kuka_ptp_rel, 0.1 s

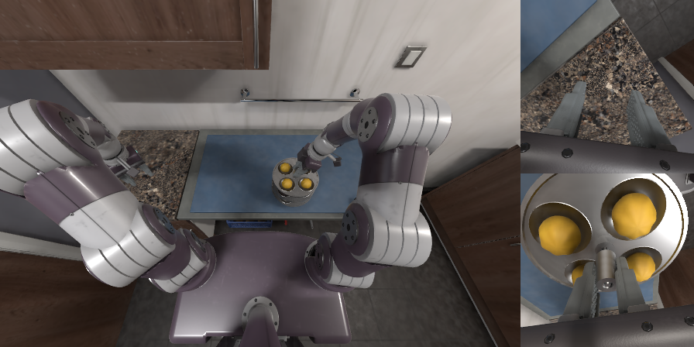R joints 6 8 32 105 32 41 -118, 401 -149 1068, 3 34 -94, -100 6 -1, 23. L joints 41 3 25 102 0 45 0, 333 427 1133, 7 5 -100, -67 74 0, 50. Torso joints 797. Base. Head 0 57. Camera 11 0 1659, 54 0 -84, 0 -100 0

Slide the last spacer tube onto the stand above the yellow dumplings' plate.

R: PTP_REL {A1 0.01, A2 0.42, A3 0.39, A4 -0.17, A5 0.42, A6 -0.54, A7 -0.55}
R: GRIP(0.2)
